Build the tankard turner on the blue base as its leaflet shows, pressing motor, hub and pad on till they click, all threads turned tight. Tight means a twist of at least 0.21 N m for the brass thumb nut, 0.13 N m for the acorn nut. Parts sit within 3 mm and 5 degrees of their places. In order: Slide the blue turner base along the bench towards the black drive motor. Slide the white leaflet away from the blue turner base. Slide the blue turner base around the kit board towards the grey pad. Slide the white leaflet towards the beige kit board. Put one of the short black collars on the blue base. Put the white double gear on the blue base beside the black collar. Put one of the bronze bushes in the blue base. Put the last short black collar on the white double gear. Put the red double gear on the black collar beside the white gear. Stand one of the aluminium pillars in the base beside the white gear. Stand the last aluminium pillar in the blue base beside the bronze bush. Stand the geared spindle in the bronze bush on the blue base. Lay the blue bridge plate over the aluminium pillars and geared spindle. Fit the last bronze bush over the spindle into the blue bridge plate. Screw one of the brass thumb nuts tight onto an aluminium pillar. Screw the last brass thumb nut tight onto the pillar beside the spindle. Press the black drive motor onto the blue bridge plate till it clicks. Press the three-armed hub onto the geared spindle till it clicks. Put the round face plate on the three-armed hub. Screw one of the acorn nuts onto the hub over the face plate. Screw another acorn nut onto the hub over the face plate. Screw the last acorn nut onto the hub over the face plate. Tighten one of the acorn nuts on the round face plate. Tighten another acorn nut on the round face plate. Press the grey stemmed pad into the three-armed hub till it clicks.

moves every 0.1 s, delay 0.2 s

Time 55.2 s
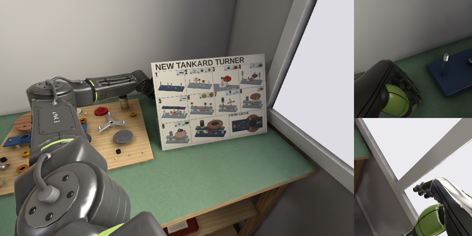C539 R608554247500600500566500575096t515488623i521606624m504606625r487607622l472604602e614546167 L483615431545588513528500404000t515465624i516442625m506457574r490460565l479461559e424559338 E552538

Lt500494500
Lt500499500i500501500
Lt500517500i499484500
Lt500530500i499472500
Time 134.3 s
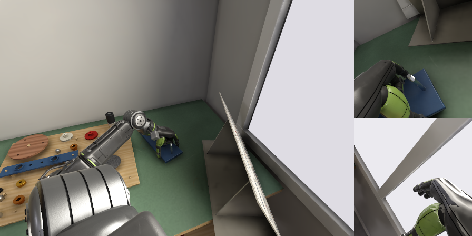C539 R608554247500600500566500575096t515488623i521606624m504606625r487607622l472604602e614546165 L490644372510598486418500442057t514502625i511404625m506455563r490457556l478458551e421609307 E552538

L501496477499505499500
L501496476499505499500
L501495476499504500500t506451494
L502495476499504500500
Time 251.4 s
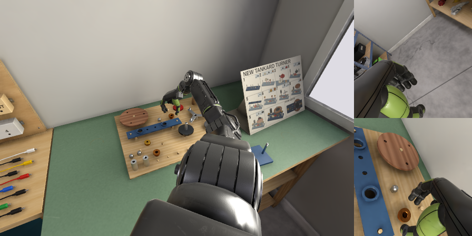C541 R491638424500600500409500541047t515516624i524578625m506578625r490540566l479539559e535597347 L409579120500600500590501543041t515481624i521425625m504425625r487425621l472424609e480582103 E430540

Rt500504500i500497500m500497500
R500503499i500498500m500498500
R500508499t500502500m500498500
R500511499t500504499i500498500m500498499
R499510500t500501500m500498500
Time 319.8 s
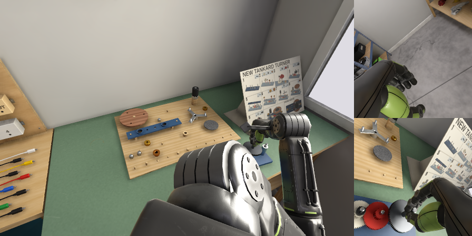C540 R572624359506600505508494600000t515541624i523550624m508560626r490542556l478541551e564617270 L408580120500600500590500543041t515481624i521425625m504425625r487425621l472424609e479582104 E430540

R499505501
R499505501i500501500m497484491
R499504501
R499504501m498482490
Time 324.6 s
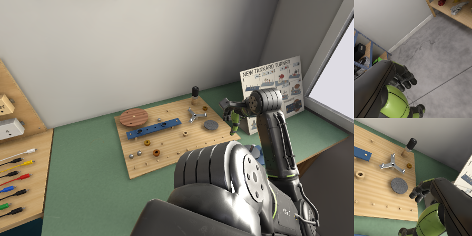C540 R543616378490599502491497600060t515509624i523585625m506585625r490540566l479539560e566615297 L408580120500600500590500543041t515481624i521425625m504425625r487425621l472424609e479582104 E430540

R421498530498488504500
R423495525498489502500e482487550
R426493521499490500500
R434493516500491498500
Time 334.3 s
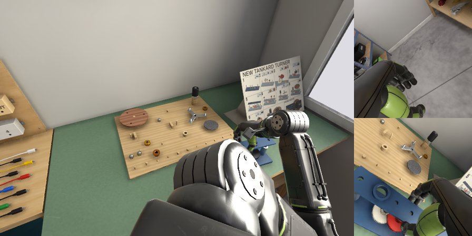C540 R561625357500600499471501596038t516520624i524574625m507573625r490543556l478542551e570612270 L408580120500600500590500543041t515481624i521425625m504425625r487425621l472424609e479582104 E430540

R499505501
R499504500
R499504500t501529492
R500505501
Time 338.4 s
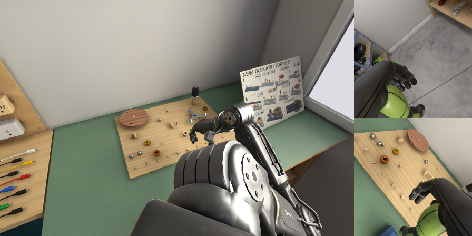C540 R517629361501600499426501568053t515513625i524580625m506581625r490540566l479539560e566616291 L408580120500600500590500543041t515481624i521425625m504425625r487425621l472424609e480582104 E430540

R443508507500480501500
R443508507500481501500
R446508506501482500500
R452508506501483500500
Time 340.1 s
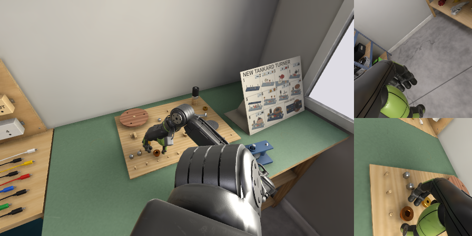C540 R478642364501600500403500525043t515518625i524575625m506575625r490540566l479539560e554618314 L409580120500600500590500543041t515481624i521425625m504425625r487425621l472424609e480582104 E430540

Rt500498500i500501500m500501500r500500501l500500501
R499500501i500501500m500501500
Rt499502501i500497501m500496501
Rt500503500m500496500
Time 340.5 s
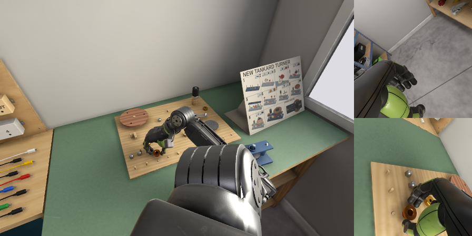C540 R478643364501600500403500525036t515522624i524573625m506573625r490540566l479539560e554618313 L409580120500600500590500543041t515481624i521425625m504425625r487425621l472424609e480582104 E430540

Rt500505500i500495500m500495500
Rt500505500i500494500m500495500r500500499
Rt500504500i500494500
Rt500504500i500494500m500495500
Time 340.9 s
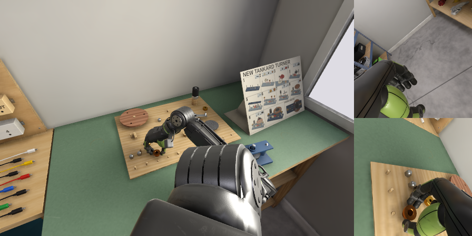C540 R478643364501600500403500525027t515526624i524568626m506568625r490540567l478539560e554618313 L409580120500600500590500543041t515481624i521425625m504425625r487425621l472424609e480582104 E430540

Rt500503499i500498499m500498499
Rt501510497i499496498m500496498r500500498l500500498
Rt502517495i499493497m500494497r500500497l501500497
Rt502518495m500493497
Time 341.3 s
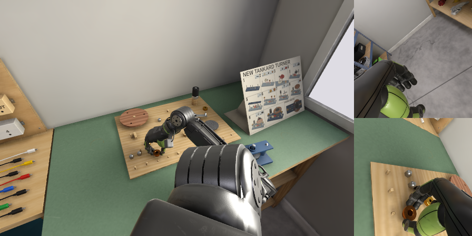C540 R478643364501600500403500525024t515527624i524565625m506566625r490540565l478539560e554618313 L409580120500600500590500543041t515481624i521425625m504425625r487425621l472424609e480582104 E430540

Ri499491498m500492497r500500497l501501497
Rr500500497
Ri498491498l501500498
Rr500500497l500500498
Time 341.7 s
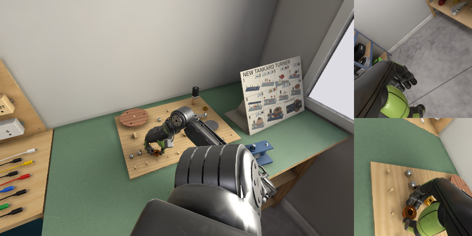C540 R478643364501600500403500525022t515528624i525565625m506565625r490540562l479540556e554618313 L409580120500600500590500543041t515481624i521425625m504425625r487425621l472424609e480582104 E430540

hold
R500498500r500501497l500500498
R500490500
R502481502500501501500l500501498
R514478507500505501500r499501498
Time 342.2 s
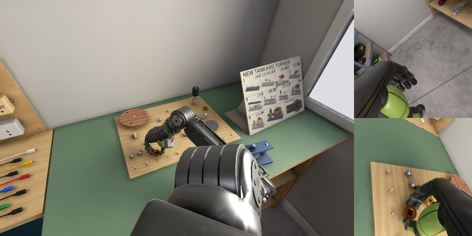C540 R478643364501600500403501525022t515528624i524565626m506565625r490541558l479540553e554618314 L409580120500600500590500543041t515481624i521425625m504425625r487425621l472424609e480582104 E430540

R528479513499509500500
R540483518500513500500e511497491
R547487520500515500500r500502499l500501499e512498487
R550490521500515500500e513496487
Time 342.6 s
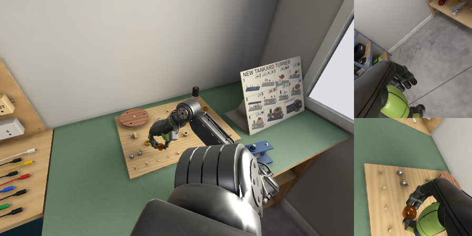C540 R487634368500600500406500534022t515528624i524565626m506565625r490541556l478541552e558616313 L409580120500600500590500543041t515481624i521425625m504425625r487425621l472424609e480582104 E430540

R550490521500515499500e512495490
R551490518500516499500
R551489514500517500500
R551489507500517500500
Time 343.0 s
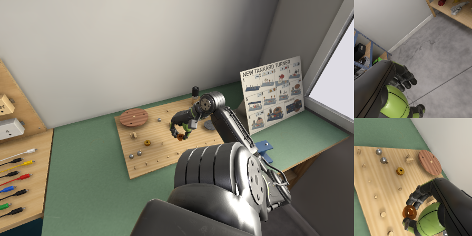C540 R508629377499600500417499555022t515528624i524565626m506565625r490543556l478542551e563614307 L409580120499600500590501543041t515481624i521425625m504425625r487425621l472424609e480582104 E430540

R552488501500517499500
R552488493500517499500
R551489487500516499500
R548490482500516499500
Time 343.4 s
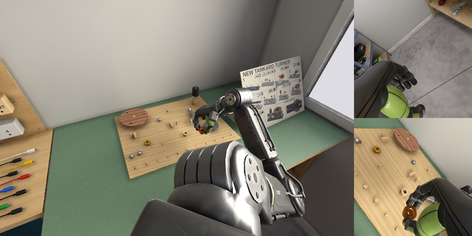C540 R532624379499600500434499575022t515528624i524565626m506565625r490543556l478542551e568612299 L409580120499600500590501543041t515481624i521425625m504425625r487425621l472424609e480582103 E430540

R547489478500516500500
R547489475500516500500
R547490475500515499500
R543491477499514499500e504496475
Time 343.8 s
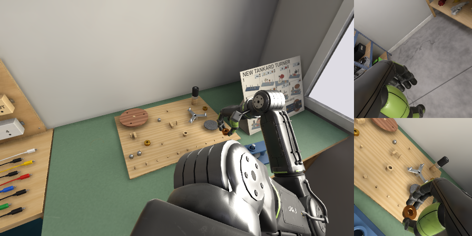C540 R553620370499600501454499589022t515528624i524565626m506565625r490543556l478542551e572611286 L408580120500600500590501543041t515481624i521425625m504425625r487425621l472424609e479582104 E430540

R537493480499512500500
R523501488499508500500
R511509495500504500500
R502508500
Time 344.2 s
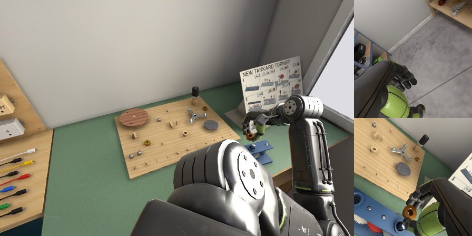C540 R571617361499600501472499596022t515528624i524565626m506565625r490543556l478542551e573610277 L408580120500600500590500543041t515481624i521425625m504425625r487425621l472424609e479582104 E430540

hold
R499500501
hold
R499500501
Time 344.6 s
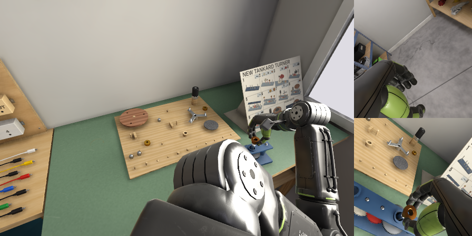C540 R573619360499600501474499596022t515528624i524565626m506565625r490543556l478542551e572611276 L408580120500600500590500543041t515481624i521425625m504425625r487425621l472424609e479582104 E430540

R498502501499500499500
R498504502
R499505502499500499500
R499505501
R499505501
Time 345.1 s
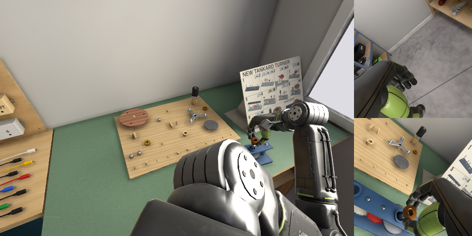C540 R572621360500600500474500596022t515528624i524565626m506565625r490543556l478542551e572611276 L408580120500600500590500543041t515481624i521425625m504425625r487425621l472424609e479582104 E430540

R499505501
R499506501
R499506500
R499506501
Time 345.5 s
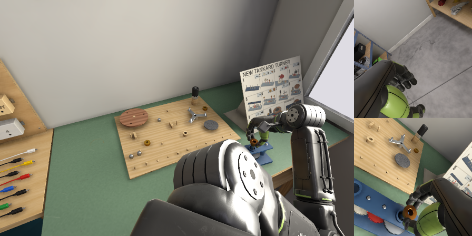C540 R572623360500600500474501596022t515528624i524565626m506565625r490543556l478542551e571612275 L408580120500600500590500543041t515481624i521425625m504425625r487425621l472424609e479582104 E430540

R499505501
R499505501
R499505501
R499505501
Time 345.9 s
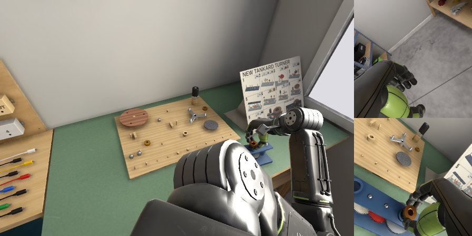C540 R572626360500600500474501596022t515528624i524565626m506565625r490543556l478542551e570613274 L408580120500600500590500543041t515481624i521425625m504425625r487425621l472424609e479582104 E430540

R499505501
R499505501
R499505501t500516495
R500505501
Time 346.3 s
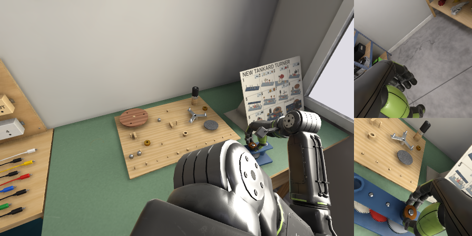C540 R572628360500600499474501596022t515528624i524565626m506565625r490543556l478542551e569614274 L408580120500600500590500543041t515481624i521425625m504425625r487425621l472424609e479582104 E430540

R500506501
R499506500
R499500501
hold
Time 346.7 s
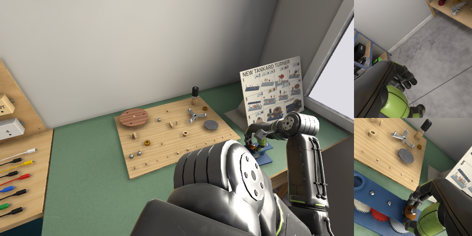C540 R572630361500600500474500596022t514528624i524564625m506565625r490543556l478542551e568614273 L408580120500600500590500543041t515481624i521425625m504425625r487425621l472424609e479582104 E430540

Rt503516496
hold
hold
hold
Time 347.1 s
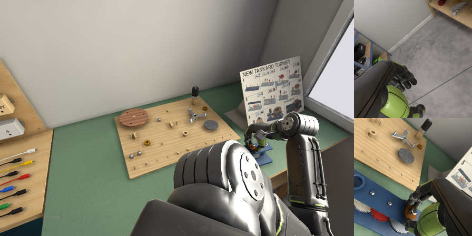C540 R572630360500600499474501596022t515528624i524564625m506565625r490543556l478542551e568614273 L408580120500600500590500543041t515481624i521425625m504425625r487425621l472424609e479582104 E430540

Rm499493498
Rt501508498i499496499m500497499
Rt500499500i500501500m500501500
Rt500498500i500502500m501503500
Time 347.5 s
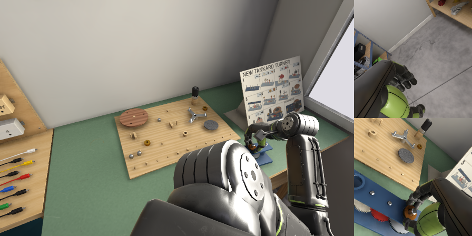C540 R572630360500600499474501596022t515528624i524564625m506565625r490543556l478542551e568614273 L408580120500600500590500543041t515481624i521425625m504425625r487425621l472424609e479582104 E430540

Rt500496500i500504500m500504500
Rt500490500i500512500m500511500r500498502l500499502
Rt500490500i500510500m500509500r500499504l500499503
Rt500494500m500506500r500498507l501498506
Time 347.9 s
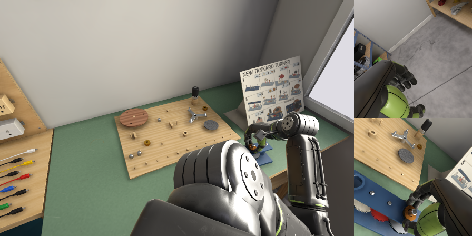C540 R572630360500600500474501596029t515524624i524568626m506569625r490543556l478542551e568614273 L408580120500600500590500543041t515481624i521425625m504425625r487425621l472424609e479582104 E430540

Rt500499500r500499506l500499504
Rr500500504l500500503
Rr500500502l500500502
Rr500500502
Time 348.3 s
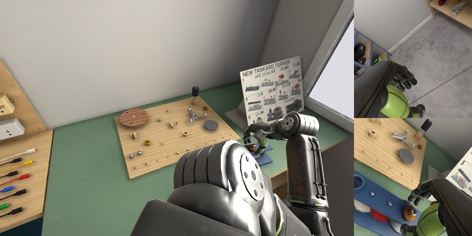C540 R572630360500600500474501596045t515517624i524577626m506576625r490541563l478540556e568614273 L408580120500600500590500543041t515481624i521425625m504425625r487425621l472424609e479582104 E430540

hold
R499493500r500500502l501500501
R499484500r500499501
R489479503
R473481506500499500500l500499501
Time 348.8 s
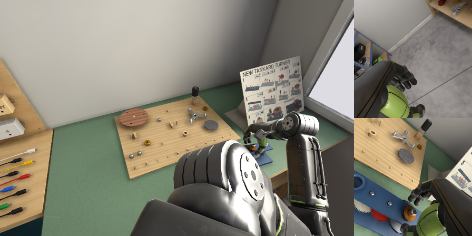C540 R572628360500600499474501596044t515517624i524577626m506576625r490541565l478540558e569613274 L408580120500600500590500543041t515481624i521425625m504425625r487425621l472424609e479582104 E430540

R458491508500498500500
R448501510500498500500
R444506511500498500500e486514517
R443507511500498500500
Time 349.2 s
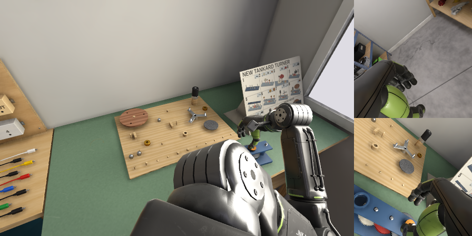C540 R559623363501600500472500596044t515517624i524577626m506576625r490540566l478539559e568614279 L408580120500600500590500543041t515481624i521425625m504425625r487425621l472424609e479582104 E430540

R443507512500498500500
R444507511500497501500
R443507511500497501500
R443507511500498500500
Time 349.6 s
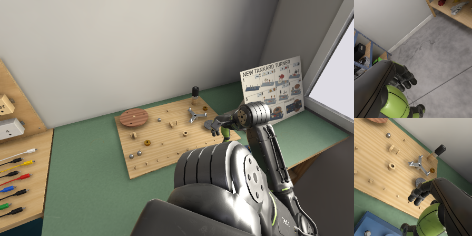C540 R535626367501600500469501595044t515517624i524577626m506576625r490540566l478539559e562620288 L408580120500600500590500543041t515481624i521425625m504425625r487425621l472424609e480582104 E430540

R443508511500498500500
R444507511500498500500
R443507511500498501500
R443507511500497501500
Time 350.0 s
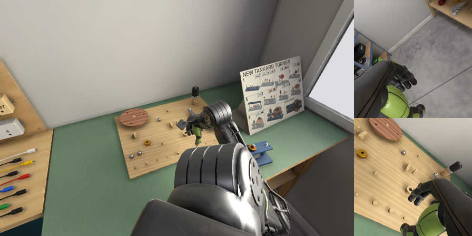C540 R510629371501600499466501594044t515517624i524577626m506576625r490540566l478539559e554623301 L409580120500600500590500543041t515481624i521425625m504425625r487425621l472424609e480582104 E430540

R443507511e468506527
R443507511501498500500
R446507511501498500500
R450507510500498501500
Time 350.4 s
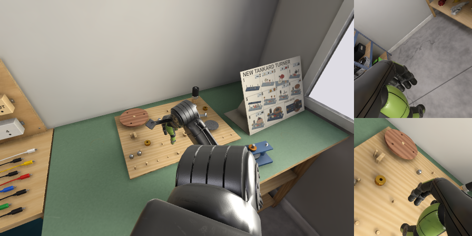C540 R486632375500600499463501593044t515517624i524577626m506576625r490540566l478539559e540625313 L409580120500600500590500543041t515481624i521425625m504425625r487425621l472424609e480582104 E430540

R462509507500498501500
R481513504
R494512501
hold
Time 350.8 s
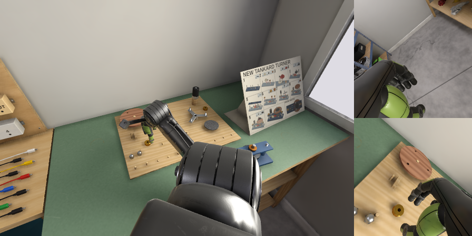C541 R467636379501600500460500592044t515517624i524577626m506576625r490540566l478539559e531626318 L409580120500600500590500543041t515481624i521425625m504425625r487425621l472424609e480582103 E430540

hold
hold
R500501501t500501500i500498500m500499500
R499507502500503500500t500503500
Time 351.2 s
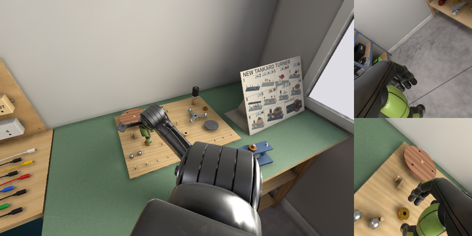C540 R466638379500600500460500592044t515517624i524577626m506576625r490540566l478539559e530626318 L409580120500600500590500543041t515481624i521425625m504425625r487425621l472424609e480582104 E430540

R499513503500505500500t501508499i499495499m500496499r500501499l501501499
R499514502500504500500t500502500i500498500m500499500r500501500l501500500
R500512501t500508499i500495499m500496499r500500499l500500499
R500507500t500501500i500499500m500499500r500500501l500500501
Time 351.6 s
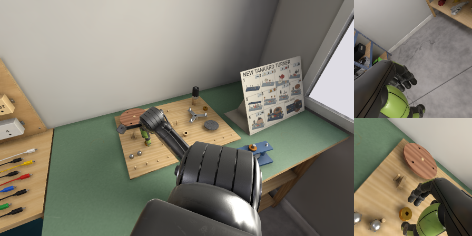C540 R466643379500600500465500594036t516523624i523573625m506574625r490541565l479539559e530627316 L409580120500600500590500543041t515481624i521425625m504425625r487425621l472424609e480582104 E430540

R500503500t500508498i500496499m500496499r500500499l500500499
Rt500496501i500501501m500500501r500500501l500500501
hold
hold
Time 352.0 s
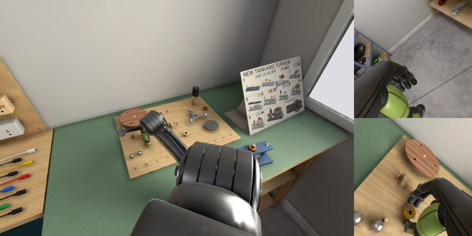C540 R466645379500600500465500594029t515527623i524570625m506571624r490540565l479539559e530628315 L409580120500600500590500543041t515481624i521425625m504425625r487425621l472424609e480582104 E430540

Rt500504500i500494500m500495500
hold
Rt500506500i500493500m500495500
Rt500504500i500494500m500495500
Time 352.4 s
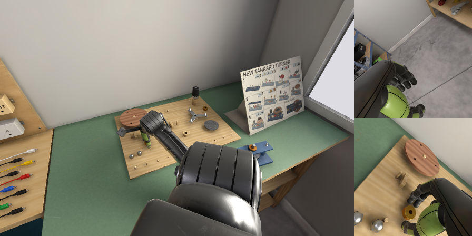C540 R466645379500600500465500594028t515525624i524567626m506569625r490540566l478539560e530628315 L409580120500600500590500543041t515481624i521425625m504425625r487425621l472424609e480582104 E430540

Rt500504500i500494500m500495500
Rt500499500i500499499m500495500
Rt500502499i499497499m500499499
Rt501509498i499495499m500498499r500500499l500500499
